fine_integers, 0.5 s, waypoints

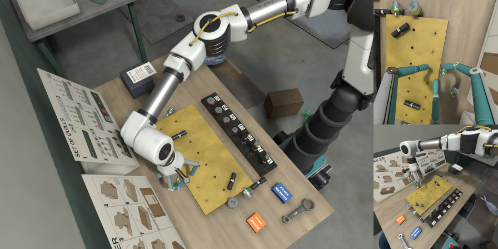R 635 -135 70, -20 8 -98, 89 -40 -22, 41, tips 0 -27 199, 23 14 200, -24 13 200. Base. Camera 765 130 946, -25 -43 -87, -82 57 -4
63465,-13453,7041,-24843,-16044,1897,4126,0,-2691,19939,2345,1356,19979,-2362,1326,19975,0,0,0

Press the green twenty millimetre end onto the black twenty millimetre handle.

64486,-13648,4435,-24814,-16815,2356,4106,0,-2693,19936,2347,1362,19973,-2361,1333,19971,-6,-14,5
